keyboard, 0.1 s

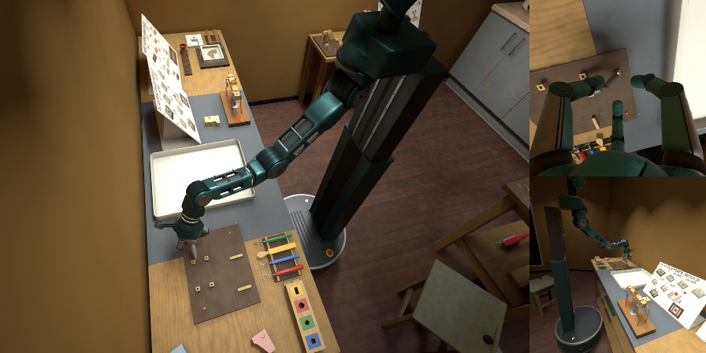R -215 940 389, -13 98 12, 41 -5 91, 45, tips 0 -31 152, 27 16 152, -27 15 153. Base. Camera 1863, 5 82 57, 100 -6 0

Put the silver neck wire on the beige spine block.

> f13 x10 thumb 0 1 0 index -1 -1 0 middle 1 -1 0
